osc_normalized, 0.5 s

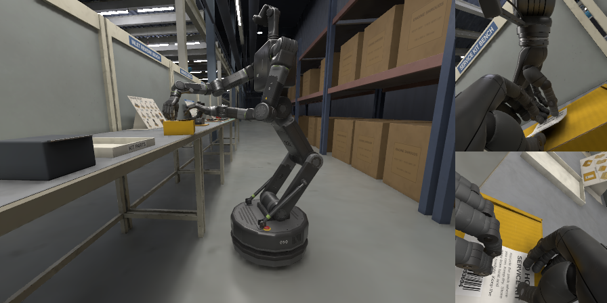R 604 -46 914, 1 0 -100, 39 92 1, 21, tips 15 29 124, 21 64 125, 4 66 125, -13 66 122, -28 67 109. L 520 -46 924, 82 -4 -57, -58 -2 -82, 25, tips 15 -26 124, 21 -66 125, 4 -66 126, -12 -66 122, -28 -68 109. Base. Camera 476 1271 938, -15 -97 -18, -99 16 -2

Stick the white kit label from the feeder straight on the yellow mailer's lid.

[0.000, 0.000, 0.000, 0.000, 0.000, 0.000, 0.51, 0.000, 0.000, 0.000, 0.005, 0.006, -0.006, 0.000, 0.000, 0.000, 0.000, 0.000, 0.000, 0.000, 0.000, 0.000, -0.122, 0.009, 0.043, 0.000, 0.000, 0.000, 0.45, -0.004, -0.022, 0.009, 0.000, 0.000, 0.000, 0.000, 0.000, 0.000, 0.000, 0.000, 0.000, 0.000, 0.000, 0.000, 0.000, 0.000, 0.000]
